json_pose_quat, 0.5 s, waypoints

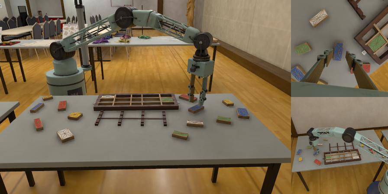R 1043 302 66, -2 0 -100, -99 12 2, 58. Base. Camera 1622 -699 585, -65 65 -41, 71 71 0
{"arm": {"position": [1.043, 0.302, 0.066], "rotation": [0.007, 0.663, -0.749, -0.005], "gripper": 0.058}, "base": [0.000, 0.000, 0.000]}

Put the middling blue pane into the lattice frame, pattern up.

{"arm": {"position": [1.049, 0.303, 0.064], "rotation": [0.000, 0.667, -0.745, 0.001]}}
